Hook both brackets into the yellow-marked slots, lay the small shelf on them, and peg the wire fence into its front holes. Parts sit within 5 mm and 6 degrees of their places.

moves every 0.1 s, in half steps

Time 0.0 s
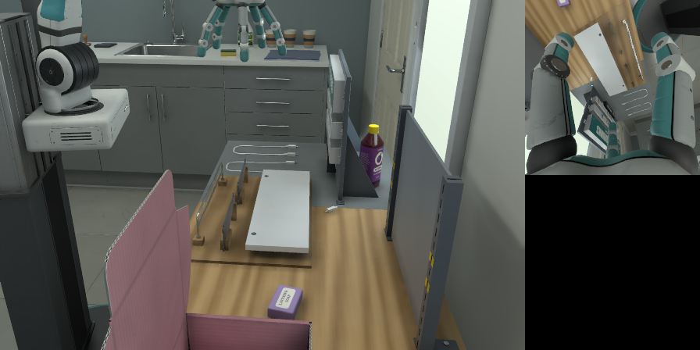C523 R487540519500600500491500600158t500410647i585472647m553573647r447573647l415472647e390470550

R498498498
B500496500
B501486500
B501472500
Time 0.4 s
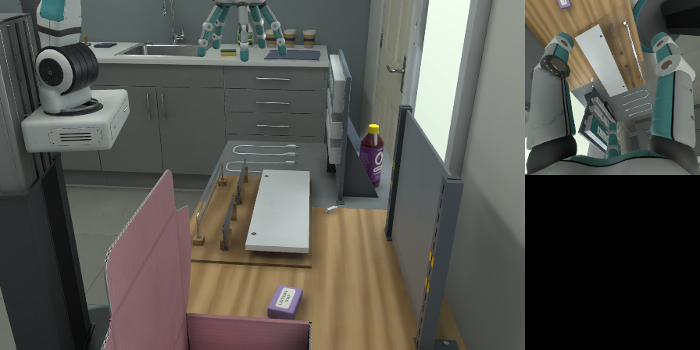C523 R487540516500600499490501600158t500410647i585472647m553573647r447573647l415472647e390470548

B502459500
B502448500
B503442500
B503439500
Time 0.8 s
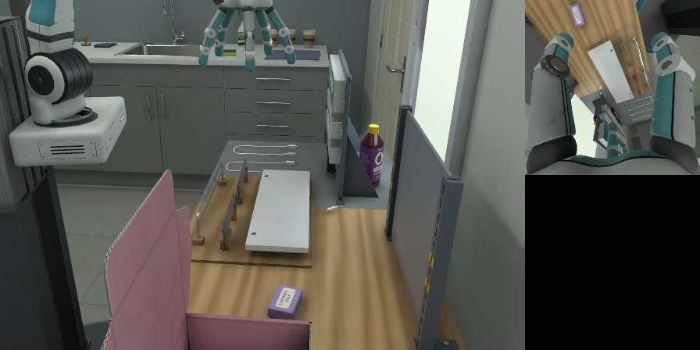C523 R490540492500600500491500600158t500410647i585472647m553573647r447573647l415472647e394470527

B503440500
B503444500
B502452500
B502462500
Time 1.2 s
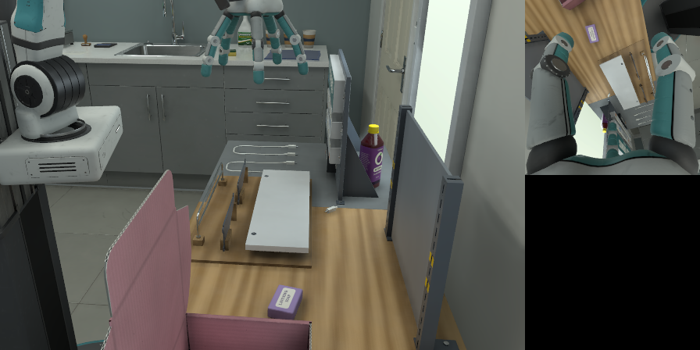C523 R494540468500600500491500600158t500410647i585472647m553573647r447573647l415472647e397470503

B501475500
B500489500
hold
hold
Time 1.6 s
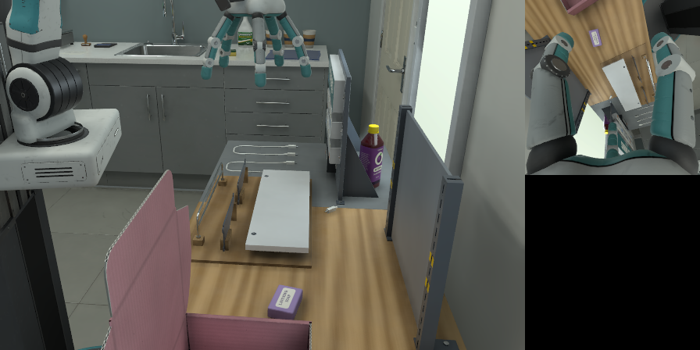C523 R494540465500600500490500600158t500410647i585472647m553573647r447573647l415472647e398470496

hold
hold
R499500496
hold
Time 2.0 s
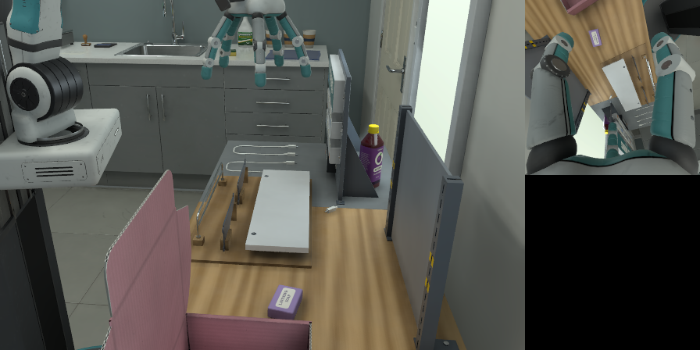C523 R494540465500600500491500600158t500410647i585472647m553573647r447573647l415472647e398470496

hold
R497508517500508498500t500501500i499500500m499499500r501499500l501500500
R497520535498518498500t500504500i496501500m497496500r503496500l504501500
R495532552497526496500t500508500i493502500m496494500r504494500l507502500
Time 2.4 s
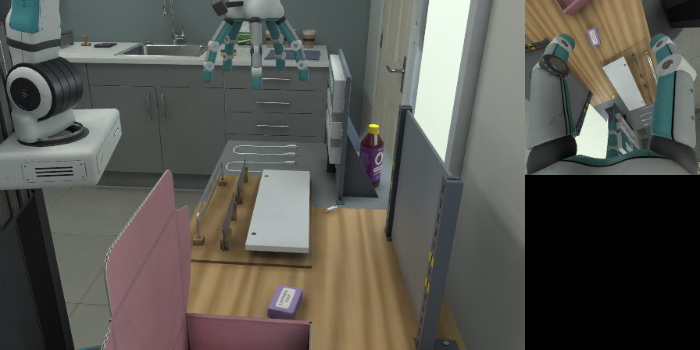C523 R494543470501600499500501600157t500413647i582473647m551570647r449570647l418473647e397469497

R495540564497532495500t500510500i491503500m495493500r505493500l509503500
R494542571497536495500t500510500i490503500m494492500r506492500l510503500
R495544573497536495500t500508500i490504500m494491500r506491500l510504500
R497544572499536494500t500506500i490504500m494491500r506491500l510504500
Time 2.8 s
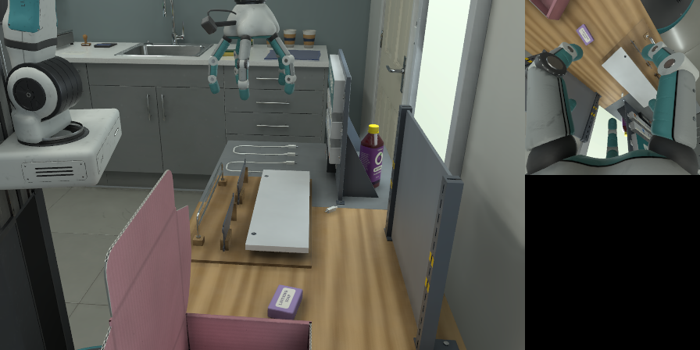C523 R494553485504600495526504596132t500425647i570477647m543560647r457560647l430477647e392469499

R496542570499536494500t500505500i490504500m494491500r506491500l510504500
R495540566497536495500t500506500i490503500m493491500r507491500l510503500
R495538564497536495500t500506500i490503500m493491500r507491500l510503500
R495538562498536492500t500508500i489503500m493491500r507491500l511503500
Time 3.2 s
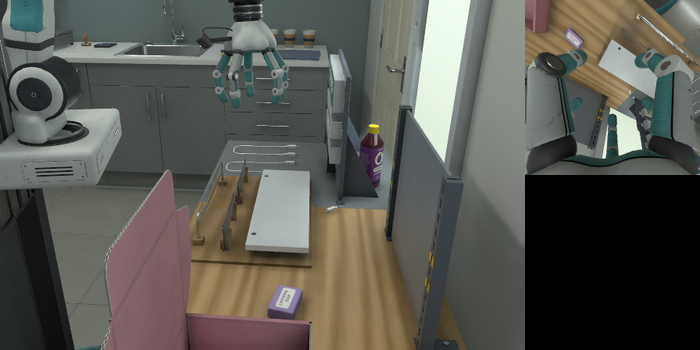C523 R493562500506599491551504586109t500433647i558481647m535549647r465549647l442481647e392469501

R494536558498536492500t500508500i489503500m494491500r506491500l511503500
R493532557499538494500t500509500i489503500m493491500r507491500l511503500
R495532556499538494500t500509500i489504500m493491500r507491500l511504500
R495532554499536494500t500508500i489504500m493491500r507491500l511504500
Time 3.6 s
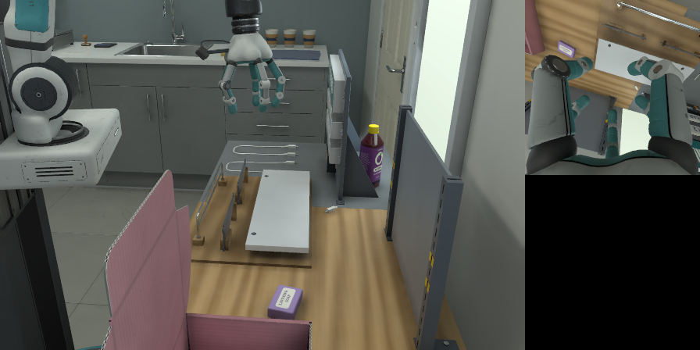C523 R492570513508599487573503568084t500444647i545485647m528538647r472538647l455485647e394469502

R495532554499536494500t500509500i489504500m493490500r507490500l511504500
R495532552497536495500t500510500i489504500m493490500r507490500l511504500
R495530552496536493500t500511500i489504500m493490500r507490500l511504500
R495530552498536492500t500511499i489503499l511504499
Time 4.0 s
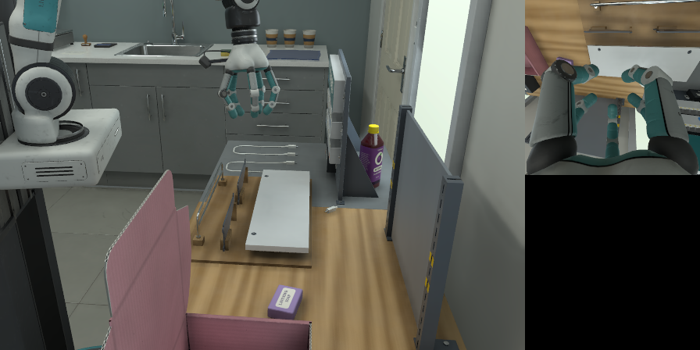C523 R491577525509598482589500545057t500456647i532490647m519527647r481527647l468490647e399470506

R494530550498536492500t500511499i494502499m496495499r504495499l506502499
R494534550499536494500t500511500i495501500m497496500r503496500l505501500
R494534550499538494500t500511500m498497500r502497500
R494536550498538492500t500503499i493502498m496494498r505494498l507502498
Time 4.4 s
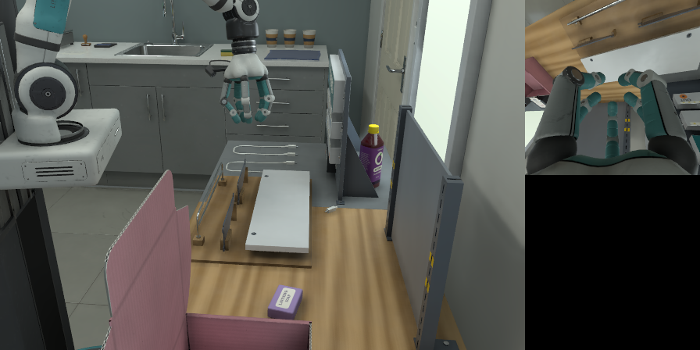C523 R491585537508597477598496519041t500470647i526491647m516522647r484522647l474491647e406472511

R492538551498536492500t500512494i480507490m488483490r513483490l520507490
R492540551497536495500t500502500i501500500m500501500r499501500l499500500
R495542552497536495500t500505499i495502498m497496498r502496498l505501498
R495544552499536494500t500511496i489504493m493490493r506490493l511503493
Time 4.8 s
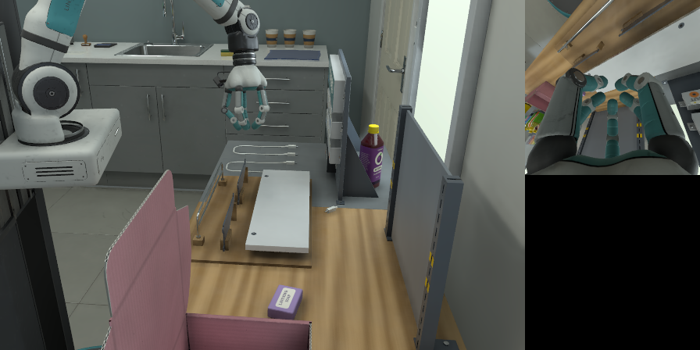C523 R489594549506596473599492492025t500476644i518494643m511515643r489515643l482494643e414476519

R492546551498536492500t500498502i507498503m504506503r496506503l493498503
R490548551496536493500i511496505
R492552551497536495500t500492504
R492554551499536494500m504505502l494498502
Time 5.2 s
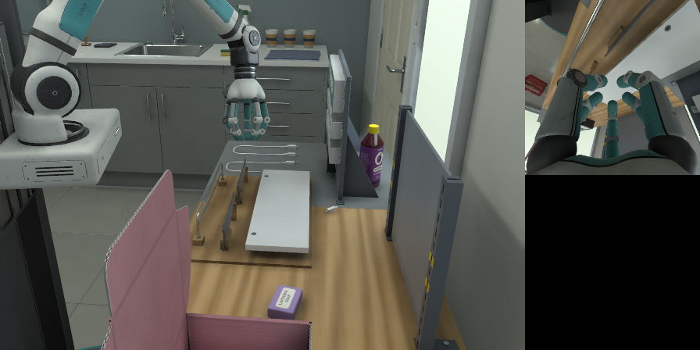C523 R488606560502595469593487465036t500473647i524492646m515521647r485521647l476492646e422482529

R492556551498536492500
R492558549496536493500
R493560544497534495500
R493556536499528494500
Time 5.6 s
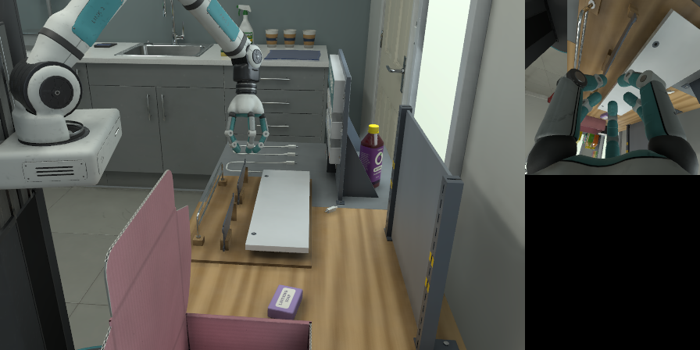C523 R487619571498594466580481443038t500473647i525492647m516522647r485522647l474492647e429492540

R495548524499520496500
R496536509500512498500
R498526498
R497514495
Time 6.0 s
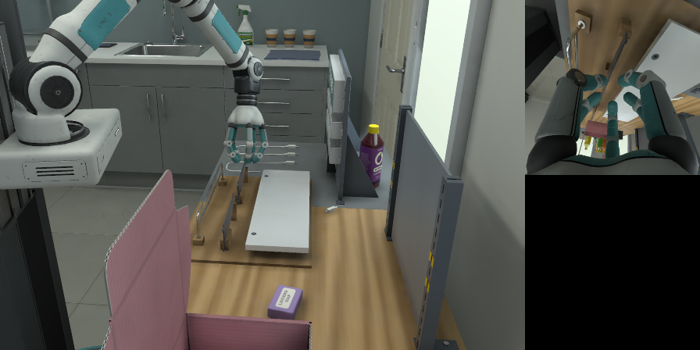C523 R486627573496594465575480437038t500473647i525492647m516522647r485522647l474492647e433498544

R497502496502500500500
R497498496
hold
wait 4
R497496496
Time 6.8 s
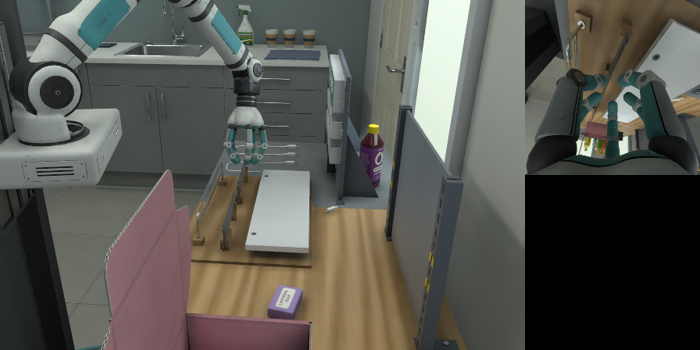C523 R486627573496594466575480437038t500473647i525492647m516522647r485522647l474492647e433498544

hold
hold
hold
R499512494
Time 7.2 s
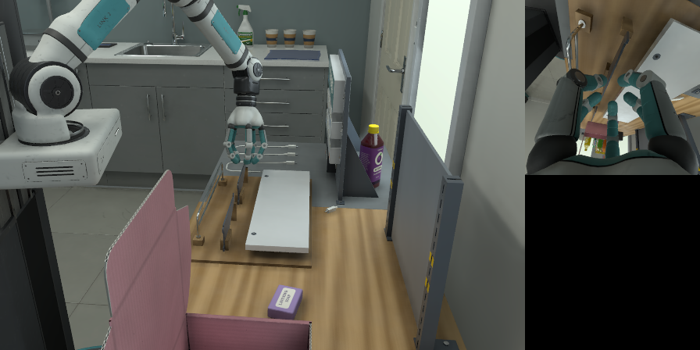C523 R486627573496594466575480437038t500473647i525492647m516522647r485522647l474492647e433497544

R498528488
R497534486
R497532486
R498526488
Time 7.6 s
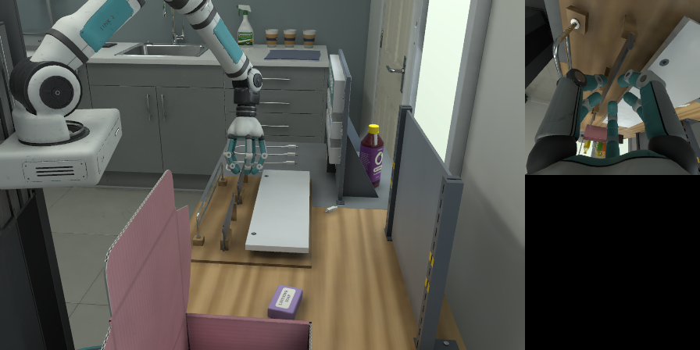C523 R486634570496594466575480437038t500473647i525492647m516522647r485522647l474492647e435500545

R498518488t500502500i498501500m499498500r501498500l502500500
R496510493t500505500i495502500m497496500r503495500l505501500
R497504496t500505500m497496500
R496500499t500505500i495502500m497495500r503495500l505502500
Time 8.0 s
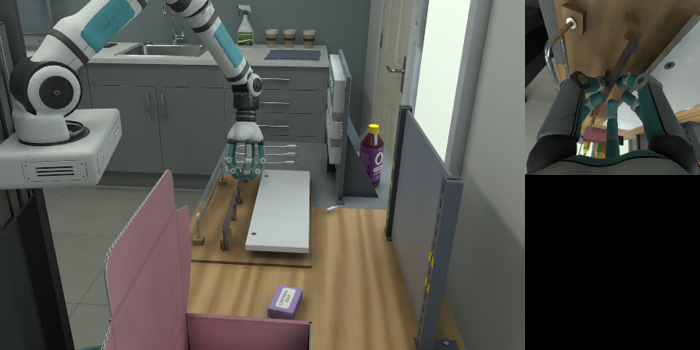C523 R485637569496594466575480437029t500478647i521493647m513518647r487518647l478493647e436501546

R496498499t500505500i495502500m497495500r504495500l505502500
R496498499t500505500i495501500m497495500r504495500l505502500
Rt500505500i495501500m496495500r504495500l505502500
Rt500505500i494502500m496495500r504495500l505502500
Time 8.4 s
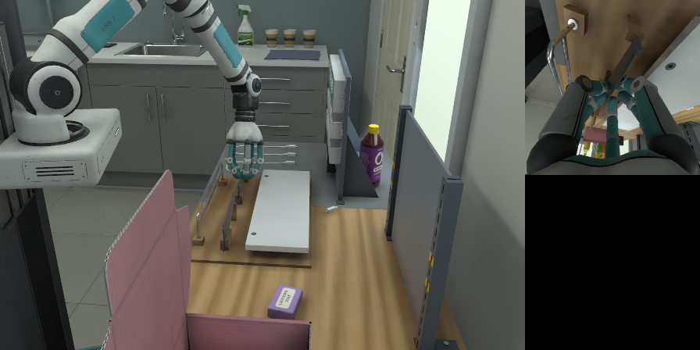C523 R485637569496594466575480437016t500483647i516495647m510513647r491512647l484495647e436501546

Rt500505500i495502500m496495500r504495500l506502500
Rt500500499i494502499m496495499r504494499l506502499
Ri494502499m496495499r504493500l501500499
Rt500499499i493502499m495494500r505492500
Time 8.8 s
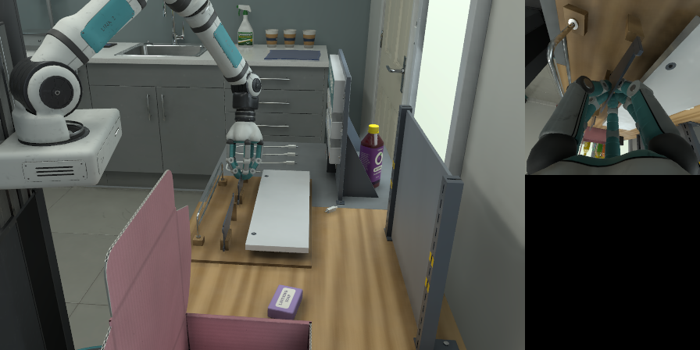C523 R485637569496594466575480437010t500484647i512496648m507509648r494509649l486494648e436501546

Ri493502500m495493501r504493500l500501499
Ri492503501m495493500l502502499
Rt500508496i487505491m490487489r511486489l513506493
Rt500516491i476508480m484478478r518477479l523509485
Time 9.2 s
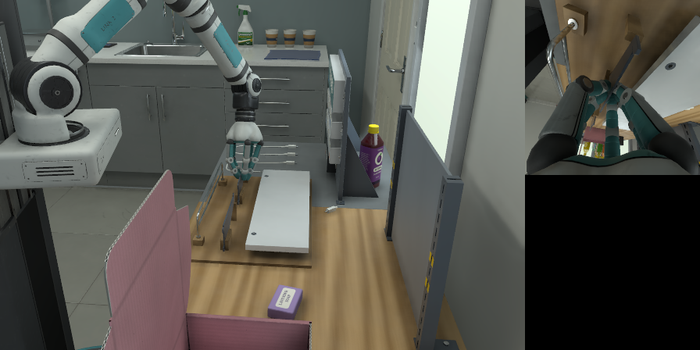C523 R485637569496594466575480437006t500484646i508496650m505507650r495506650l487494647e436501546

Rt500521486i470511470m480473469r522471470l529512477
Rt500520487i472510474m481474472r521473473l527513479
Rt500519488r521472475
Rm480475474
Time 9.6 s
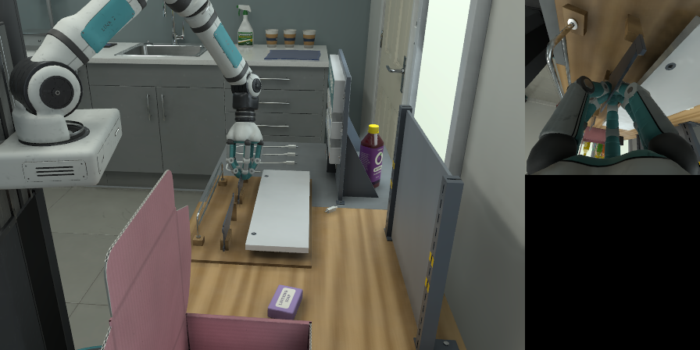C523 R485637569496594466575480437003t500487645i508497647m506506648r497505649l490494645e436501546

hold
R498494498
R498476498i471510476r520472474l524513481
R497460496
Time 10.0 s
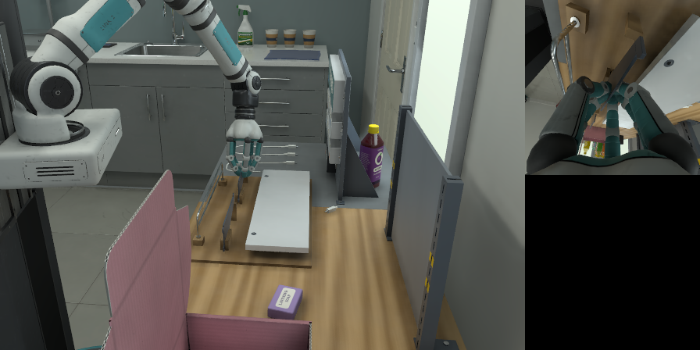C523 R485634569497594466575480437003t500487645i508497647m506506648r497504649l490494646e435500545

R499458496
R503464495500500500500
R515464485500492500500r521471473l524514481
R531460471502482500500
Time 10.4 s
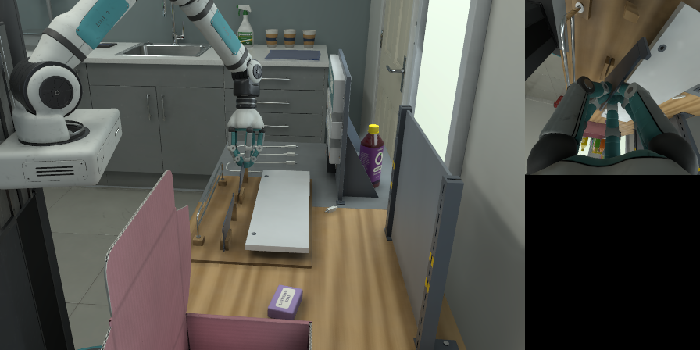C523 R487626567498594466578480440002t500487645i508497647m506506648r497504649l490494646e433496542

R546452456504474501500r520472474
R555448448504468501500
R562448444504464499500
R565452441504464499500
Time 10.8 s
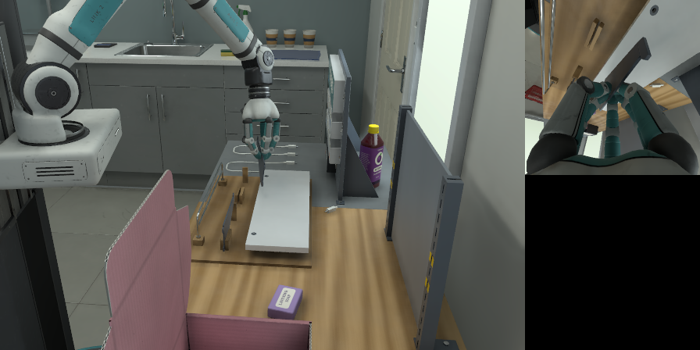C523 R500616556506595470590482461002t500487645i508497647m506506648r497504649l490494646e432490533

R569460439504464499500
R573466438504464497500t500518489l523515481
R575472437503464495500
R576476435503462495500
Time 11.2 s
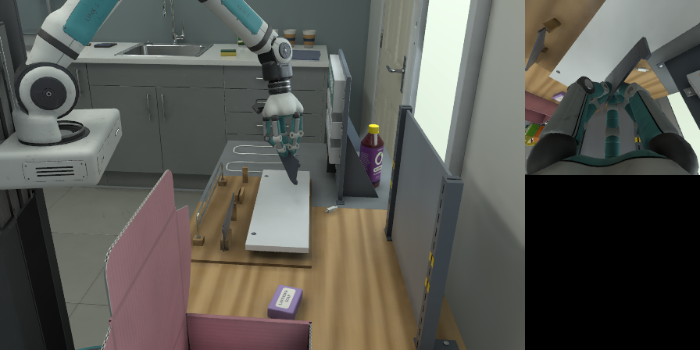C523 R517609543515596476597481486002t500487645i508497647m506506648r497504649l490494646e433488525

R578482433501462496500
R580486432501464496500
R579490437501464496500l522516482
R573490440501464494500
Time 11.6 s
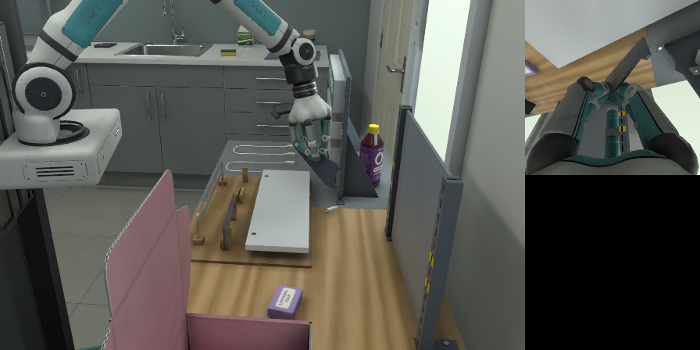C523 R535607529523596482597479513002t500487645i508497647m506507648r497504649l490494646e439489517

R564492446501464494500
R557492451501464494500
R546494458501462496500r521471473
R538494466499462496500
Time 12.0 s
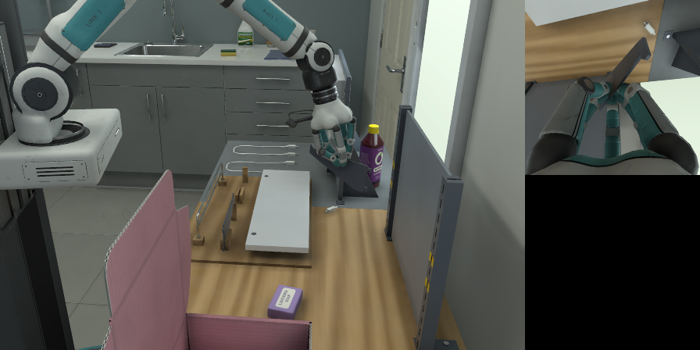C523 R547606520530595491589476539002t500487645i508497647m506507648r497504649l490494646e443492511

R526494478499464494500t501517489r520472474
R514494487499464494500
R506494491497464495500
R506494491497466496500
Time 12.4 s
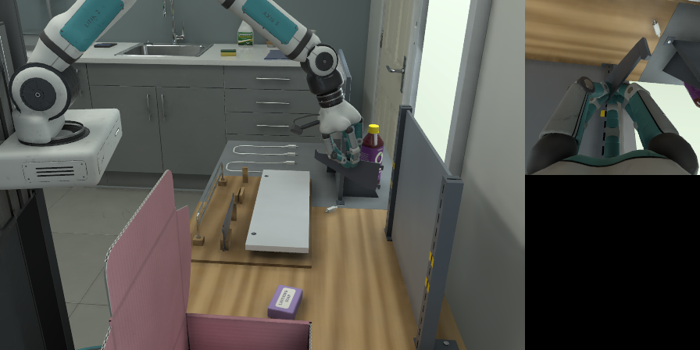C523 R551606517535594498574474561003t500487645i508497647m506507648r497504649l490494646e444492508

R505496493499470496500
R503496495499474496500
R501496496500480498500
R501496496500488498500
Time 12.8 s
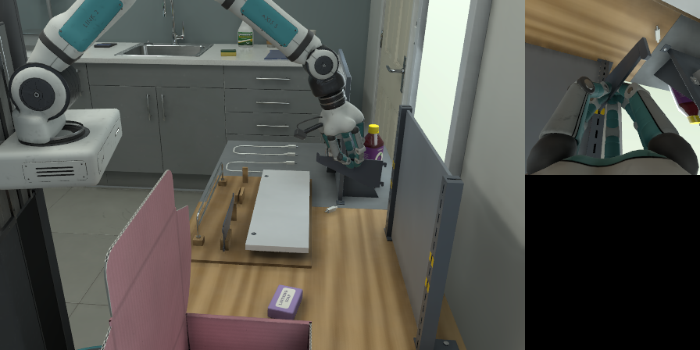C523 R552605517537593504562473573003t500487645i508497647m506507648r497504649l490494646e444492506

R499498496500494498500t501517489l521517482
R498498498500498500500
hold
hold
hold
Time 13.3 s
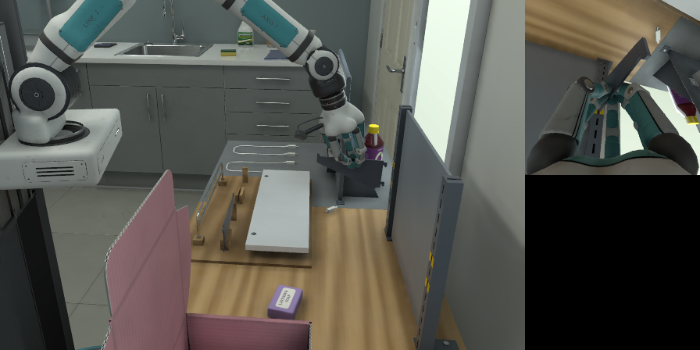C523 R552606516537593504561473574003t500487645i508497647m506507648r497505649l490494646e444492506

R504496497500500498500
R509498496501498496500
R511498494
R509498494502500498500
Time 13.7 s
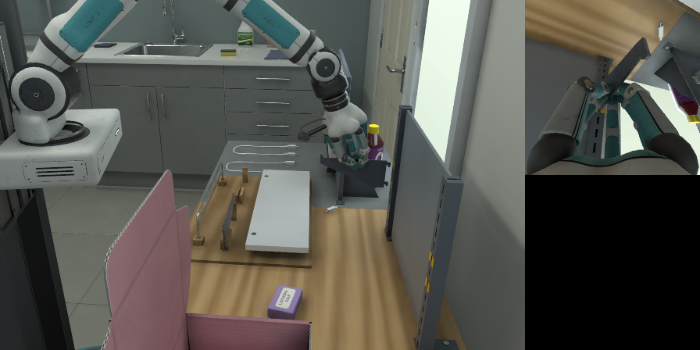C523 R555606516538592505560471575003t500487645i508497647m506507648r497505649l490494646e445493506

R505496497502500498500
hold
hold
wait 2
R499498496
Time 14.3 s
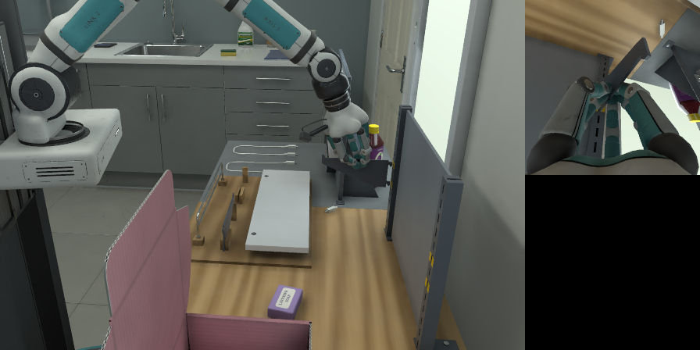C523 R555606516539592505559470575003t500487645i508497647m506507648r497505649l490494646e445493505

R503498495
R507498496
R510496498
R510496498
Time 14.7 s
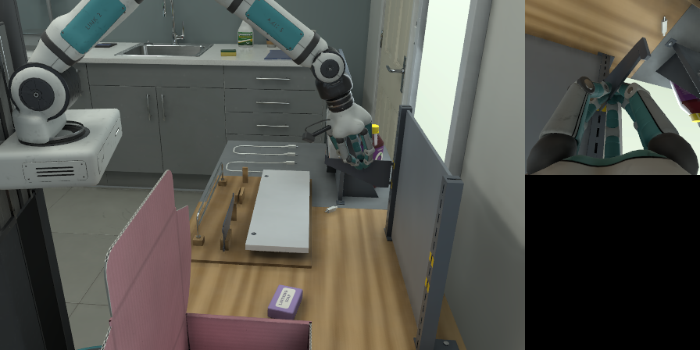C523 R557606516539592506559470575003t500487645i508497647m506507648r497505649l490494646e446494505

R509496496500500498500
R504500497
R500502498
R500506498
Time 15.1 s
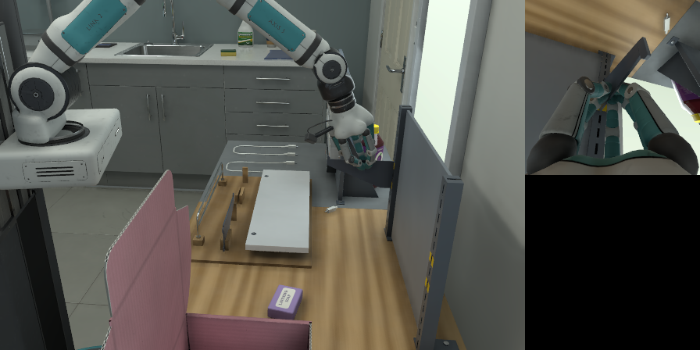C523 R558606515539592505559470575003t500487645i508497647m506507648r497504649l490494646e447495505

R500508498
R500506498
Rt501517489l521518482
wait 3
R500500498t500509495i484505490m489486489r511485489l512508492
Rt500499500i499500500m500499500r500499500l501500500
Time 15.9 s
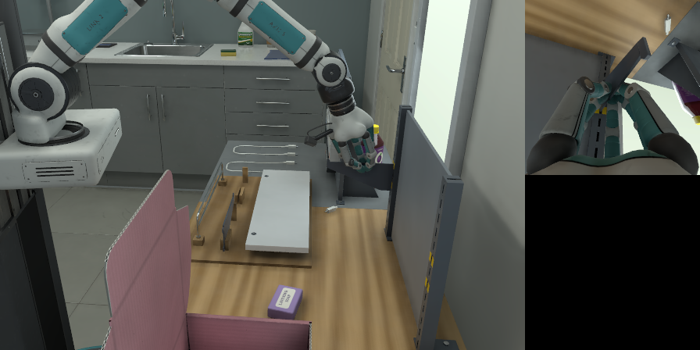C523 R558608515540592505559470575003t500487645i508497647m507507648r497505649l490494646e448496505

Ri501500500m500500499r499501499l499500500
Rm499500499r499501497
Rt500500499i500500499m499499498r499501497l499501499
R500500498m499499499r499501498l499501499
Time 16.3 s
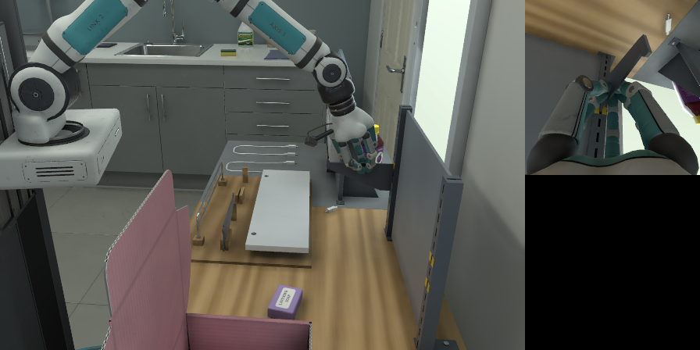C523 R559608515540592505559470575009t500484646i511497648m509510649r496507648l488493646e448496505

R498498500t500496500i504498499m501502499r496504499l495500500
R498498500t500490500i510496499m504507498r492510498l490499500
R498498500t500484500i514495499m507510498r487516497l485499500
R496496501t500489501i513496500m507510499r489514499l489498501
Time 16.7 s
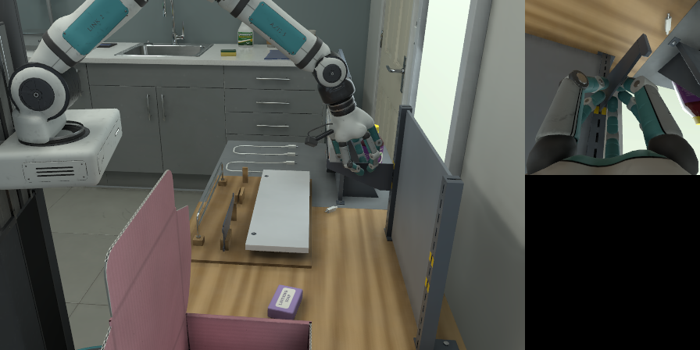C523 R559608516540592505559470575026t500474645i518494646m512515647r489515645l479492646e448496506

R489480498t500496501i508498500m504507500r494507501l495499501
R483464495t500501501r499502502
R481460496500502500500t500503500
R482466500500504502500t500503500
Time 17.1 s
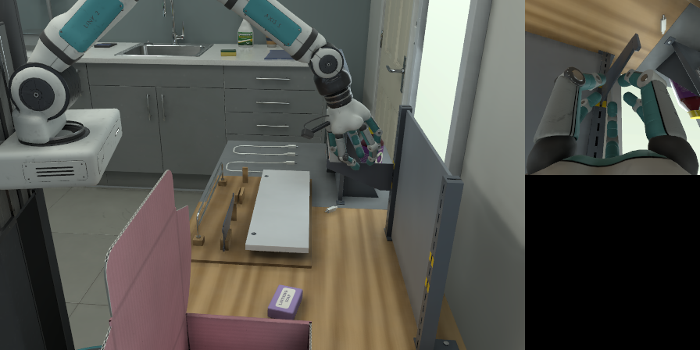C523 R556602516540592505560470575040t500471646i526492646m516522647r483523646l474491647e444492505

R473466506503512504500
R459460511503522504500
R448458513503530504500
R441462512505534505500
